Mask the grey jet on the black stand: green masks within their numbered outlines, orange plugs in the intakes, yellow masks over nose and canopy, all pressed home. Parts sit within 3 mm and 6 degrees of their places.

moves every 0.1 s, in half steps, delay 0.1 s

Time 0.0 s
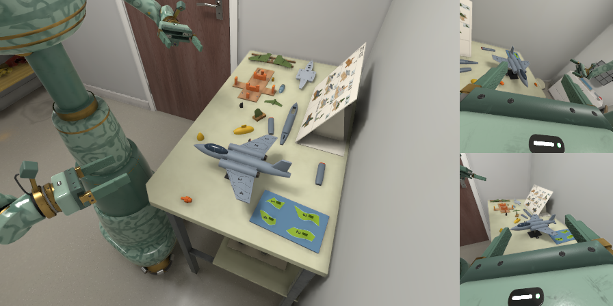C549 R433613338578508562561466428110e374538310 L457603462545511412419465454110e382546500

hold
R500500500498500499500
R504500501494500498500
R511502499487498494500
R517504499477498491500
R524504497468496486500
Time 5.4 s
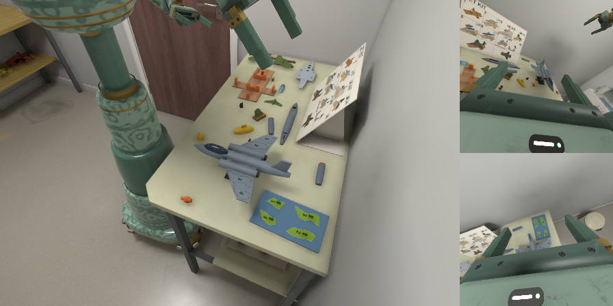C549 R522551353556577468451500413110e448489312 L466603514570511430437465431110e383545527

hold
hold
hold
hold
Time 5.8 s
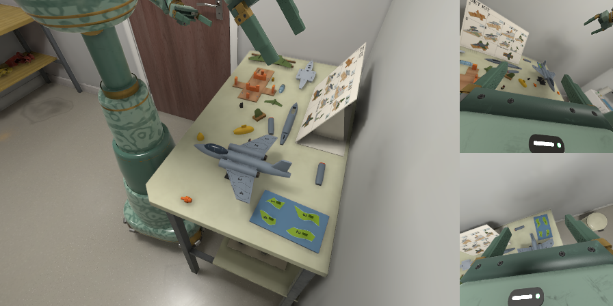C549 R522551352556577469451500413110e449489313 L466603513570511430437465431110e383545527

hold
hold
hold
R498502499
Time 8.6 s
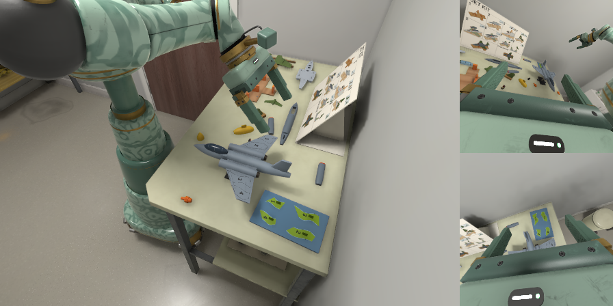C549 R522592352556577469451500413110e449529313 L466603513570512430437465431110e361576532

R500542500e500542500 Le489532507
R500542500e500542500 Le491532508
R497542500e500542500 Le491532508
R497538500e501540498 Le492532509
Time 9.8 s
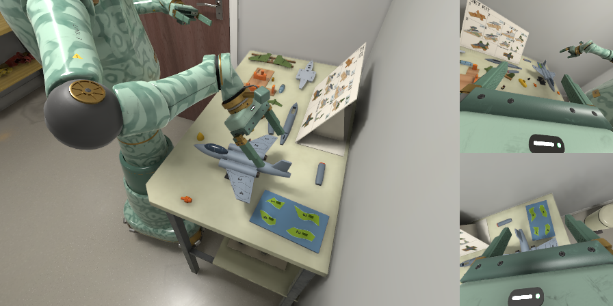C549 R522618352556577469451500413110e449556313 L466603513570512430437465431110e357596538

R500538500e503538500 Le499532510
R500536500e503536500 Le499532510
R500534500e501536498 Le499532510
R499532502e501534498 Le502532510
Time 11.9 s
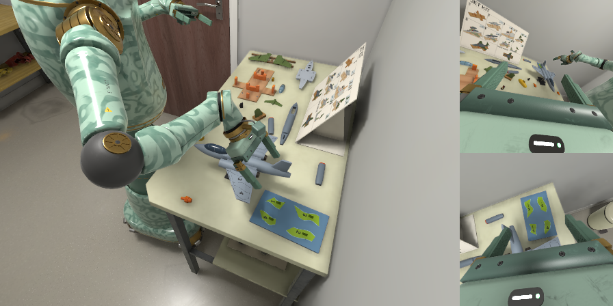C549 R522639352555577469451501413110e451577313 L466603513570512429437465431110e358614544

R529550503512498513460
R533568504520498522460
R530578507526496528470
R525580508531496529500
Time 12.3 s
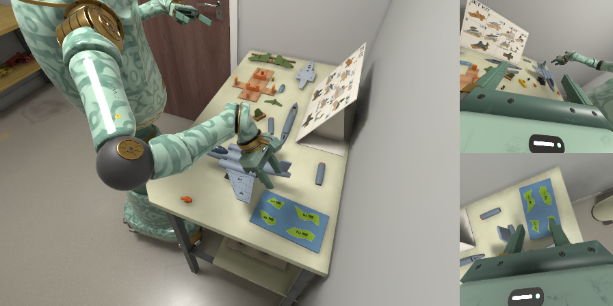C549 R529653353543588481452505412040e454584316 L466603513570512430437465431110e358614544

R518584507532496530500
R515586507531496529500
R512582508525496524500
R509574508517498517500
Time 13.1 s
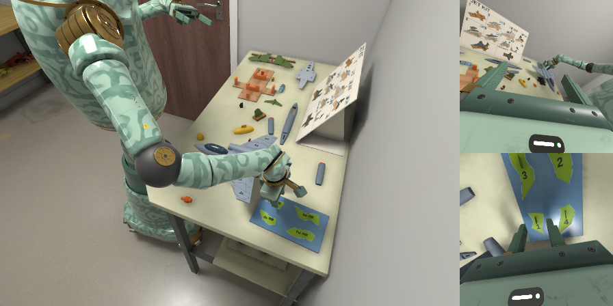C549 R534681356519598507453515413040e461598327 L466603514570512429437465431110e358614544

hold
hold
hold
R503512503501498498482
R503522505501496498500
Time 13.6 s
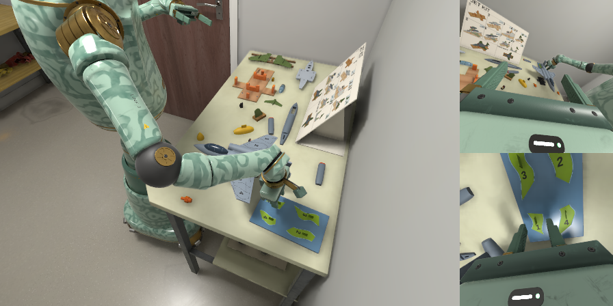C549 R534682356520598507453516413032e461598328 L466603513570512429437465431110e358614544

R503526505500496500500
R503522505
R503512503
hold
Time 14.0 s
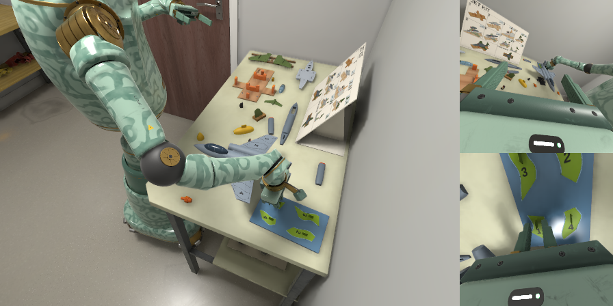C549 R535687357519598508455516412022e462601330 L466603514570512429437465431110e358614544

hold
R498500499500500500478
hold
hold
hold
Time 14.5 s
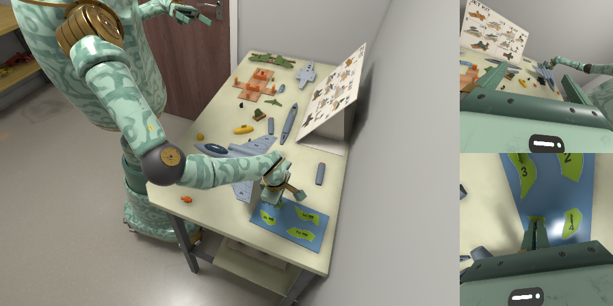C549 R535687357519598507455516412001e462601330 L466603514570512429437465431110e358614544

hold
hold
R499482502
R496458505
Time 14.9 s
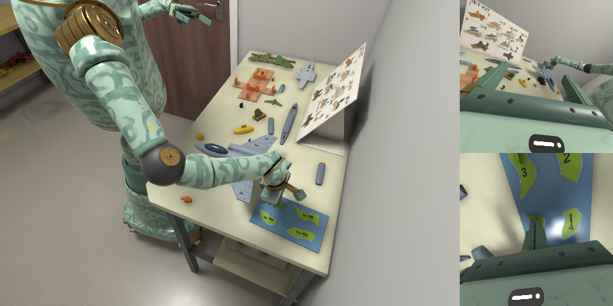C549 R534686357519598507455515412001e462600329 L466603514570512429437465431110e358614544

R491424511
R480400517
R471388528499498502500
R466386540497498503500
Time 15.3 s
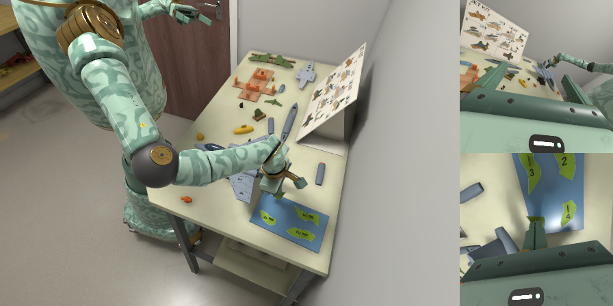C549 R532668360520598507455515412000e460590322 L466603513570512429437465431110e358614544

R462400560495498503500 L500500500
R464422582493496505500
R480460604492494506500
R500496618491494508500
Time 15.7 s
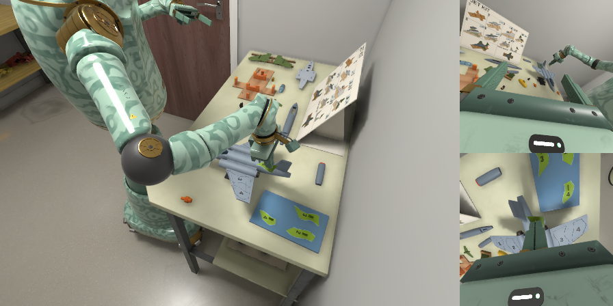C549 R524649374518598503457511410000e465588324 L466603513570512429437465431110e358614544

R516520624490496505500
R524528620492496504500
R524534607492496504500
R522538589
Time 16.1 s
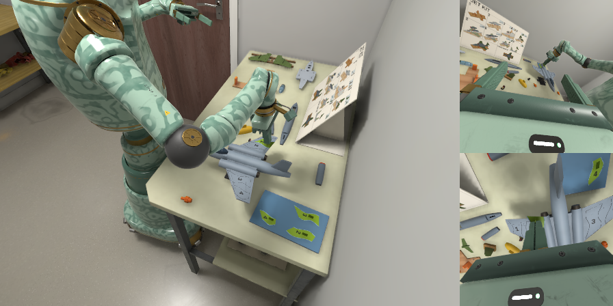C549 R528653400514599497460502408000e479599346 L466603513570512430437465431110e358614544

R513538556497498500500
R508534525
R502522507
hold
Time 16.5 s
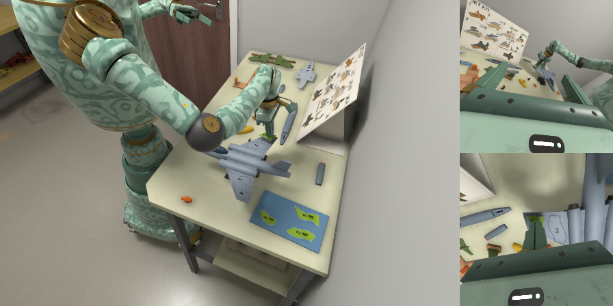C549 R530661411513599494461500408000e481603355 L466603513570512429437465431110e358614544

hold
hold
R499504502
R499508502500498500500
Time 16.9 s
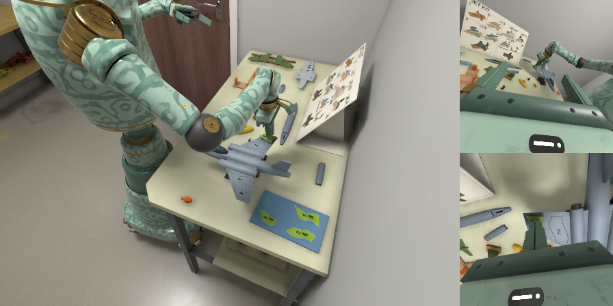C549 R530662411513599495461500408000e481603355 L466603513570512429437465431110e358614544

R499510502
R499512502
R500512500
R500510500
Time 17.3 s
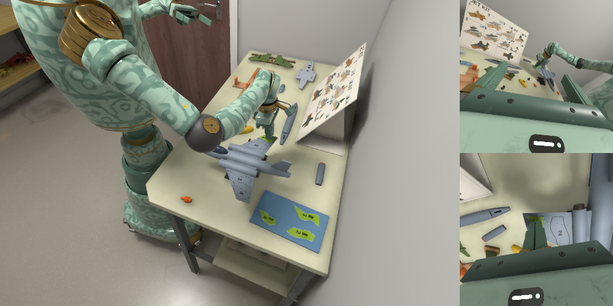C549 R530664411513599495462500408000e481604355 L466603513570512429437465431110e358614544

R500512500
R500514500
R498516499
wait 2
R498508499
R498502499499500502518
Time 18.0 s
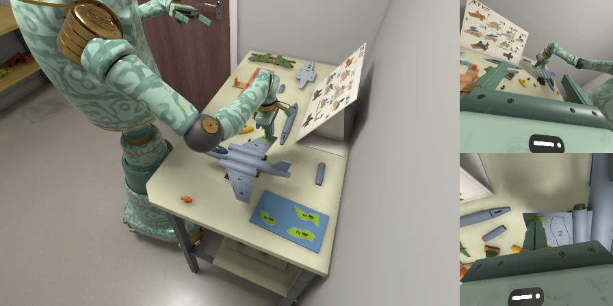C549 R530664411514599495462500408000e481604355 L466603513570512429437465431110e358614544

R500500500
hold
hold
R498494499
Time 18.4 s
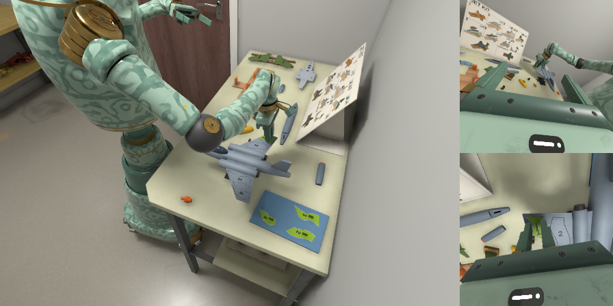C549 R530664411513599494462500408019e481604355 L466603513570512429437465431110e358614544

R498478496
R500458484500500500522
R506444453500502497500
R515438421498502496500
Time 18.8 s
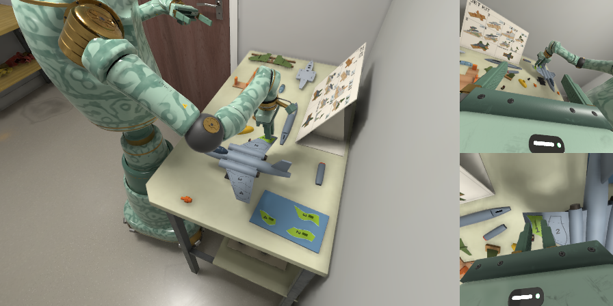C549 R530658409513599494462500408041e481600350 L466603514570512429437465431110e358614544

R521444395496502492500
R524454382495504490500
R525468374495504488500
R526482373493504486500
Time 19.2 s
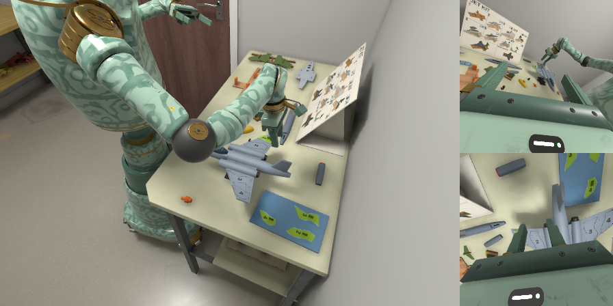C549 R535647385520598491459500409041e474591334 L466603513570512429437465431110e358614544

R526502373492506485500
R527522376492506485500
R526546383492504485500
R524564392493504486500
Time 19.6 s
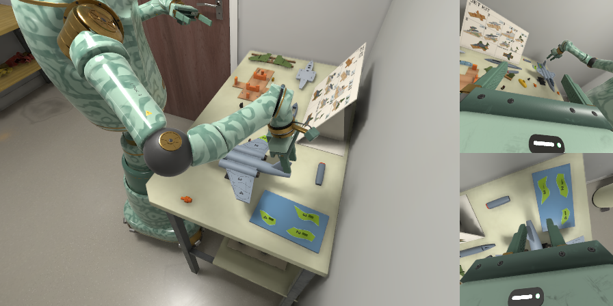C549 R541649358530594485456500410041e465587324 L466603513570512429437465431110e358614544

R522580403493504486500
R521590413493504486500
R524594429495504490500
R524588444496502492500
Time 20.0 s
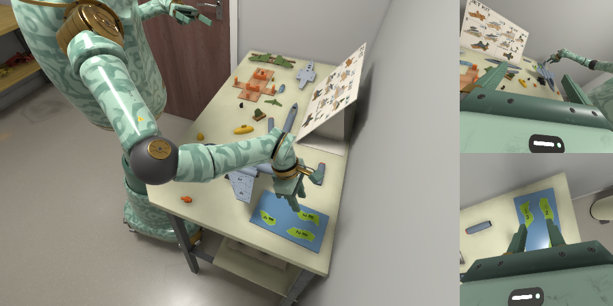C549 R546667337538591480453500412041e462593325 L466603513570512429437465431110e358614544

R520568467
R514546483
R508524496
R502508501
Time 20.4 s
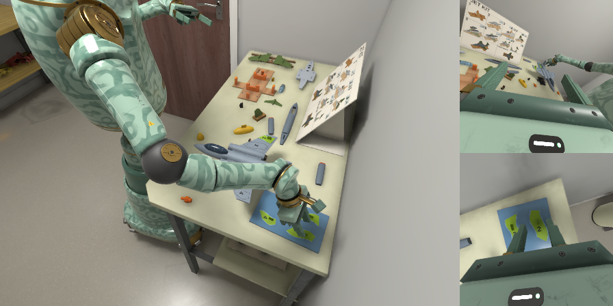C549 R551681330540589479453500412041e465598330 L466603513570512429437465431110e358614544

hold
hold
R503514500500500500482
R504526498499498502500
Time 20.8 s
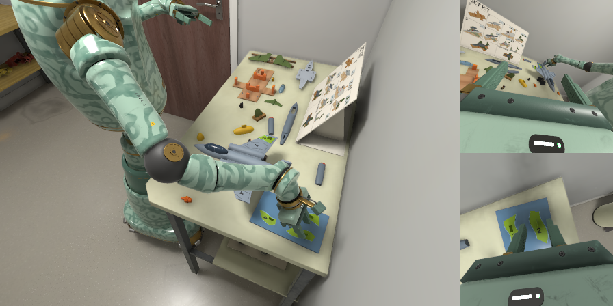C549 R551682330540589479453500412041e465599331 L466603513570512429437465431110e358614544

R505528497
R507522495498498499500
R505512497
hold
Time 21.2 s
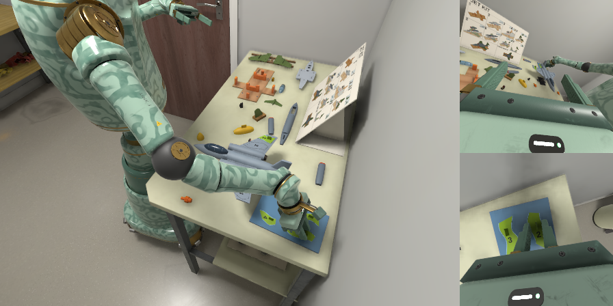C549 R552687329540589479454499411023e467602335 L466603513570512429437465431110e358614544

hold
R499500502500500500478
hold
hold
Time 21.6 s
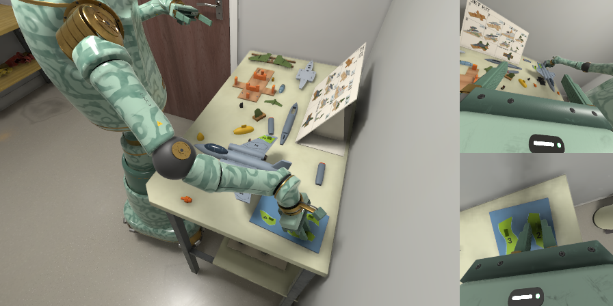C549 R552687330540589479454499411001e467602335 L466603513570512429437465431110e358614544

hold
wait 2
R497478503
R495454512
R488424527
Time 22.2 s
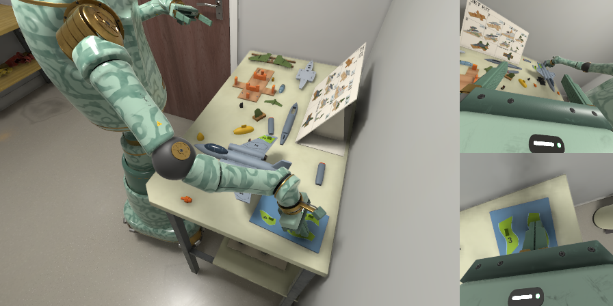C549 R552682331540589479454499411000e466599332 L466603513570512429437465431110e358614544

R481404544
R476392559502498501500
R472392570502496501500
R465398581
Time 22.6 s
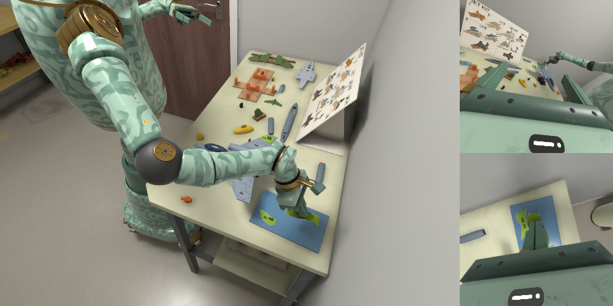C549 R548663341541589479455500411000e462589323 L466603513570512429437465431110e358614544

R462412591500496500500
R457434603
R454458613500496503500
R452486619500496503500
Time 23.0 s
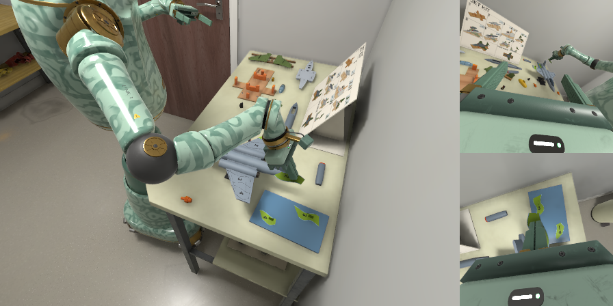C549 R539646361542589480457500410000e464588323 L466603513570512429437465431110e358614544

R451510623502496501500
R451530623
R451542616500496500500
R457550603
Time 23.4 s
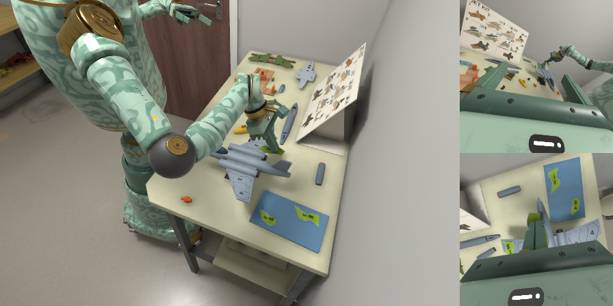C549 R528649387542589482460500408000e470599336 L466603513570512429437465431110e358614544

R464554585
R476550553
R488540524
R496522507
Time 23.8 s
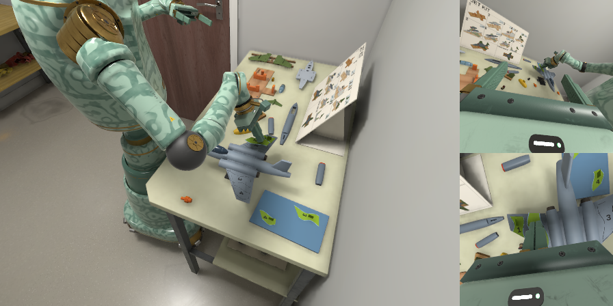C549 R521660403542589482461499408000e471608345 L466603514570512429437465431110e358614544

R499508502
hold
R500498500500498500500
hold
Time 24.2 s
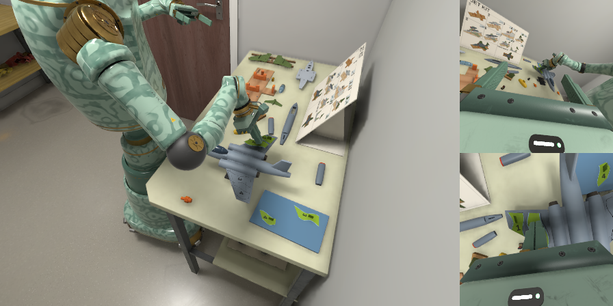C549 R521662403542589482461500408000e471608346 L466603513570512429437465431110e358614544

hold
R501504496
R500508494
R500510494
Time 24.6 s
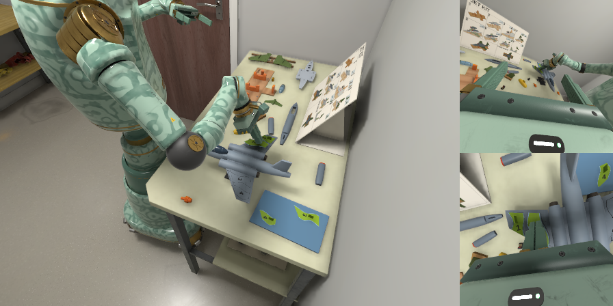C549 R521662403542589482462500408000e471608345 L466603513570512429437465431110e358614544

R500512497
R500512500
R499508502
R499512502
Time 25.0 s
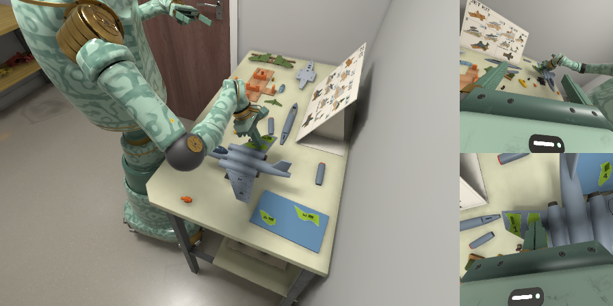C549 R521664402542589482462500408000e470608345 L466603513570512429437465431110e358614544

R499514502
R499516502500500503500
hold
hold
